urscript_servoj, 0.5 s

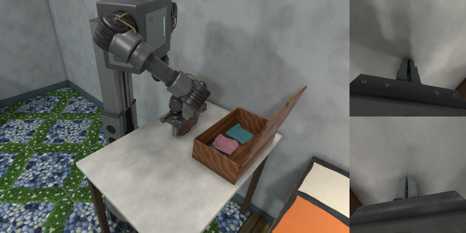R joints 59 -5 -125 99 -64 -36 125, 250 -22 18, 1 0 -100, -94 33 0, 4. L joints -11 7 -25 109 14 -96 -98, 315 177 18, 0 0 -100, 94 -33 0, 6. Torso joints 916. Base. Camera 563 -957 822, -27 78 -57, 94 35 4
servoj([1.0252, -0.0883, -2.1782, 1.7309, -1.1085, -0.6270, 2.1806]) # right
rq_move(245) # right
servoj([-0.1885, 0.1193, -0.4313, 1.8943, 0.2513, -1.6731, -1.7151]) # left
rq_move(241) # left
set_torso([0.916])
set_base([0.000, 0.000, 0.0000])

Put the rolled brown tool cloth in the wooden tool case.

servoj([1.0533, -0.1025, -2.1578, 1.7779, -1.1732, -0.6205, 2.2535]) # right
rq_move(255) # right
servoj([-0.1895, 0.1325, -0.4358, 1.9553, 0.2484, -1.7038, -1.7040]) # left
rq_move(240) # left
set_base([0.000, 0.000, 0.0003])
